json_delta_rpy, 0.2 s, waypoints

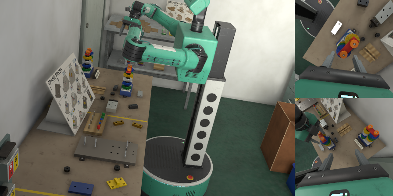R 473 -141 1102, 29 50 -82, 86 -51 0, 73. L 424 50 994, 1 0 -100, 90 44 1, 60. Base. Camera 488 2007 1771, -9 -89 -46, -99 3 15

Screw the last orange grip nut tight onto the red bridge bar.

{"right": {"position": {"x": -0.2, "y": -0.3, "z": 0.0}}, "left": {"position": {"x": 1.4, "y": 15.5, "z": 15.4}, "rotation": {"roll": -0.1, "pitch": 0.5, "yaw": 4.0}}, "base": {"forward": 0.0, "left": 0.2, "turn_left": 0.0}}
